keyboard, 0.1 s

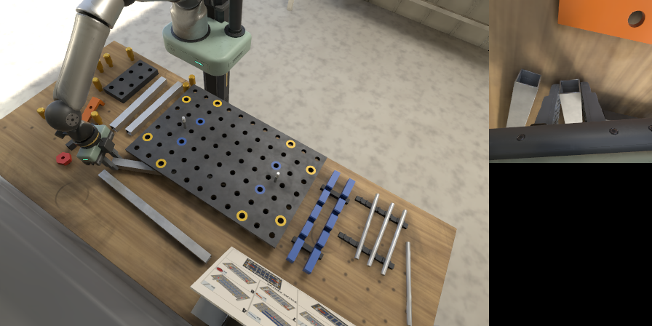R -354 789 429, 26 97 -4, 14 1 99, 25. Base. Camera 807, 6 87 49, 100 -7 0

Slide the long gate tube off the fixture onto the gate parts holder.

> a4 w1 e2 x25
